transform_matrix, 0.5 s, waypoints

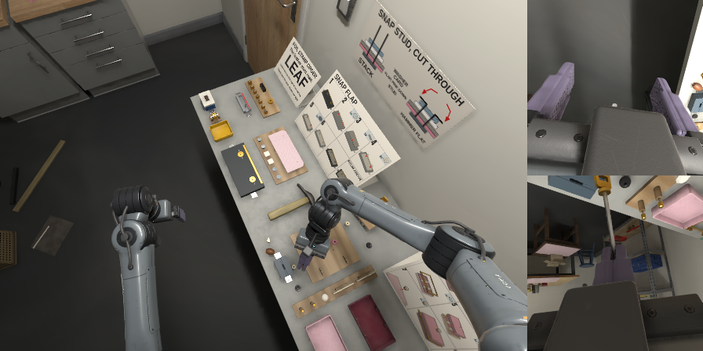R 225 -138 170, -57 34 -75, -52 -86 0, 4. L 420 260 264, 0 0 -100, 0 -100 0, 94. Base. Camera 215 -9 1043, 36 -6 -93, -17 -99 0
right matrix: 0.640 -0.515 -0.569 0.225 -0.384 -0.857 0.344 -0.138 -0.665 -0.002 -0.747 0.170; gripper: 0.004
left matrix: 1.000 0.000 0.001 0.420 0.000 -1.000 0.001 0.260 0.001 -0.001 -1.000 0.264; gripper: 0.094
base: 0.000 0.000 0.000

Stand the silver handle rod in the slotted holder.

right matrix: 0.487 -0.439 -0.755 0.231 -0.244 -0.899 0.365 -0.101 -0.838 0.006 -0.545 0.156; gripper: 0.000
left matrix: 1.000 0.001 0.000 0.420 0.001 -1.000 0.000 0.260 0.000 0.000 -1.000 0.263
